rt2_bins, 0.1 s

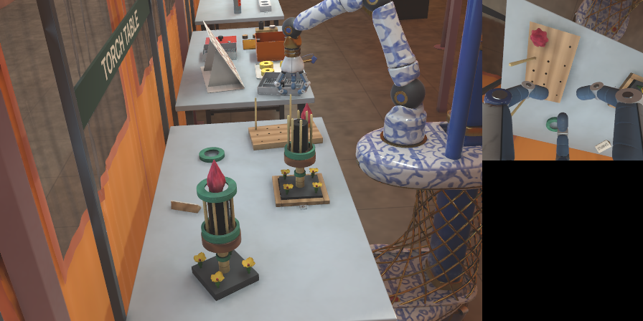R 427 -238 221, 0 -1 -100, 17 99 -1, 47, tips 0 -32 133, 27 16 132, -27 16 133. Base. Camera 618 1647 985, 1 -87 -49, -100 2 -6

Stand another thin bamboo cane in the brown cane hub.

0 129 110 123 128 128 124 171 128 128 128 128 128 128 128 128 128 128 128 128
